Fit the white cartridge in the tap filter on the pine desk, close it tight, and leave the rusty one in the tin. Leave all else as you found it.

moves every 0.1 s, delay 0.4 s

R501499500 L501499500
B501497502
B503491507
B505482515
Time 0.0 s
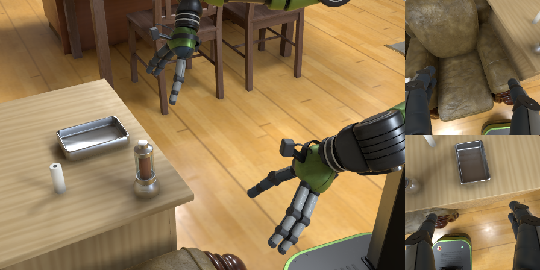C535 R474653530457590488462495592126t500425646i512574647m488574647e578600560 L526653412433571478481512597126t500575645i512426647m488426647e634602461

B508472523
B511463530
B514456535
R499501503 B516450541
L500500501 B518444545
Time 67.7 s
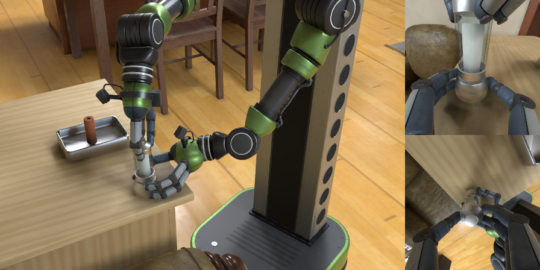C535 R467657470501600500510500599033t500472645i512524646m488521646e494597570 L467682470421523444444508582047t500532645i512471646m488465645e565598513

R499500502t500499500i500501500m500501500
Rt500498500i500502500m500502500
Rt500497500i500504500m500504500
Rt500496500i500505500m500504500
Rt500496500i500505500m500508500
Rt500499500i500504500m500508500
Rm500505500
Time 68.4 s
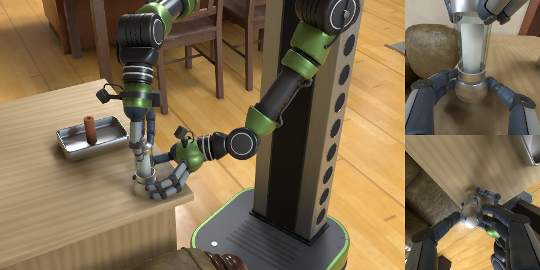C535 R467658470500600500511500599038t500470646i512526646m488524647e494597570 L467683470421523444444507582047t500532645i512470646m488465645e565598513

Rm500501500
R501500501500496500500
R501499501500479500500
R500499501500458500500
R500498500500442500500
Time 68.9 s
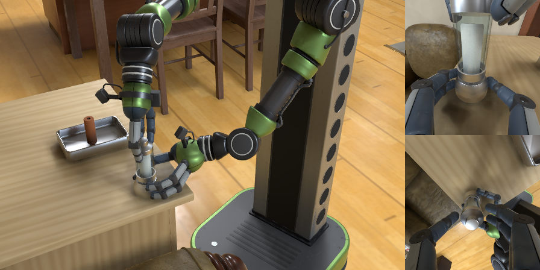C535 R466658470500600500511500599047t500467646i512531646m488532647e494597571 L467683470421523444443507582047t500532645i512470646m488465645e565598513

R500498499499434500500
R501499498499431500500
R501499498499429499500
R501498499499429499500
R502498499499429499500
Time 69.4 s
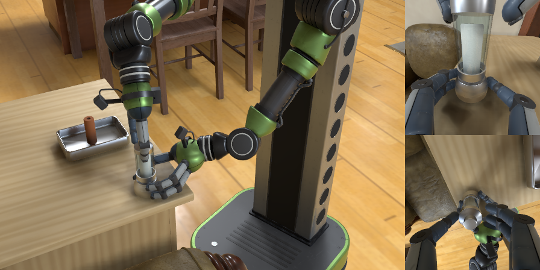C535 R466658471500600501460499591047t500467646i512531646m488531647e491596567 L467683470421523444443507582047t500532645i512470646m488465645e565598513

R502498500500429499500
R502498501500430499500t500504500i500496500m500496500
R501498501500430499500t500505500i500495500m500495500
R502498502501433499500t500505500m500495500
R502498502501451499500t500499500i500495500m500495500
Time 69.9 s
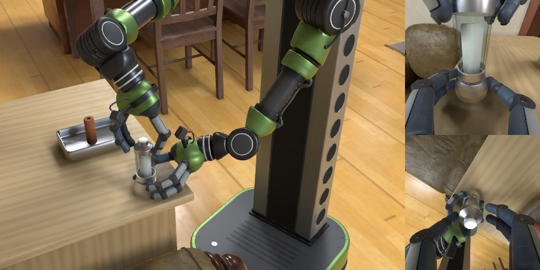C535 R467658470499600500402499519047t500467646i512531646m488531647e483588552 L467683470421523444443507582047t500532645i512470646m488465645e565598513

R502498502501475499500t500502499i500499500m500499500
R501499501501511500500t500506498i500498499m500498499
R501499501500541500500t500511497i500494498m500494498
R500499501500562500500t500511497
R500499501500572499500t500509498i500493499
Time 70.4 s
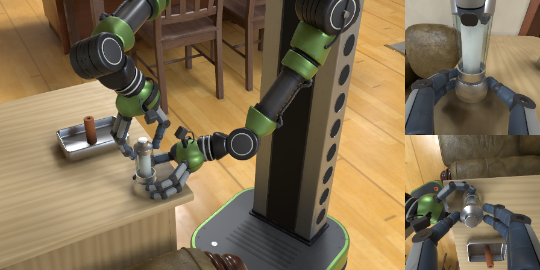C535 R467658470500600499416500445038t500470646i512525646m488525647e481579539 L467683470421523444443507582047t500532645i512470646m488465645e565598513

R500499500500576499500
R501499500499577499500m500495499
R501499500499577499500
R500499500499577499500t500506499i500495499m500497499
R500499500499577500500t500502500i500498500m500499500
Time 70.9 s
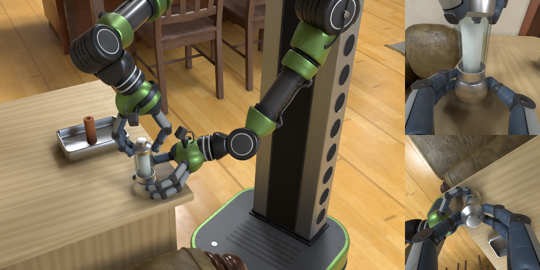C535 R467658470499600501401499515034t500473644i512525646m488524646e483587551 L467682470421523444443507582047t500532645i512470646m488465645e565598513

R500499500498573500500t500499500i500501500m500501500
R500499499497554500500t500498500i500503500m500503500
R500499499497527500500t500497500i500504500m500504500
R500499500498490501500i500504500m500503500
R501499501500459501500t500499500m500502500
